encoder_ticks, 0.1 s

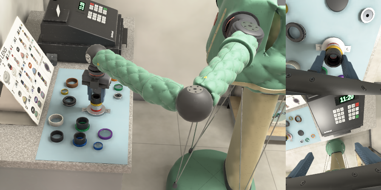R joints 125 38 -93 107 -58 99 -109, 637 -88 471, 0 0 -100, 0 -100 0, 110. L joints 99 68 -106 118 89 -82 -48, 662 382 68, 0 0 -100, -99 13 0, 42. Torso joints 729. Camera 501 1866 1214, -2 -80 -60, -100 -4 8
3473,2478,990,3269,1388,3176,812,110,3176,2823,843,3391,3063,1119,1503,42,729

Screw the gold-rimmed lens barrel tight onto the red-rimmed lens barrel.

3473,2478,990,3269,1388,3176,812,110,3169,2824,850,3392,3061,1116,1185,37,729
